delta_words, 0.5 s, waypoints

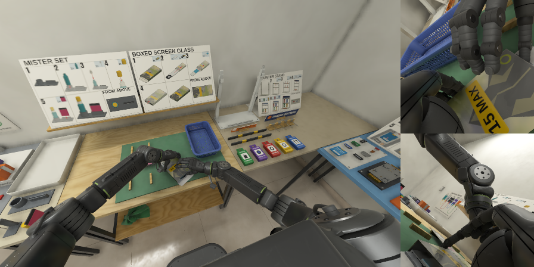R -88 610 346, -78 62 12, -61 -79 10, 64, tips 12 2 104, 18 78 106, 4 78 106, -11 79 103, -23 80 90. L -150 637 398, 0 100 0, -70 -1 -71, 81, tips 12 13 102, 18 -92 103, 3 -90 105, -11 -90 102, -23 -85 87. Base. Camera 662, 0 71 71, 100 0 0

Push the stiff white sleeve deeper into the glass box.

R right 18 up 3 near 16 tipaway 0 open 4t499496500i500500500m500500500r500500500l500500500 L down 1 tipaway 0 close 4t499490503i500505502m500502500r500501500l500500500 B500500500
